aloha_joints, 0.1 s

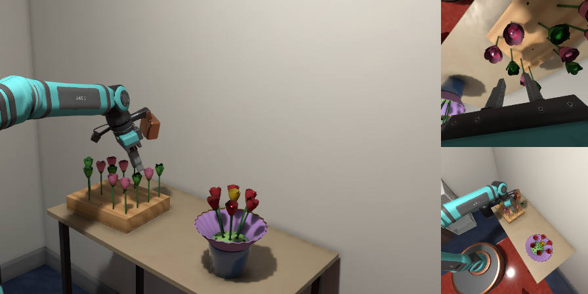R joints -2 -7 108 -15 64 46, 644 -32 200, 26 -22 -94, 64 77 0, 39. Base. Camera -539 -761 735, 88 34 -32, 38 -93 6
[-0.032, -0.116, 1.885, -0.257, 1.118, 0.810, 0.36, 0.000, 0.000, 0.000]

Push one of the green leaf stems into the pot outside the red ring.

[-0.032, -0.115, 1.900, -0.258, 1.103, 0.814, 0.33, 0.000, 0.000, 0.000]
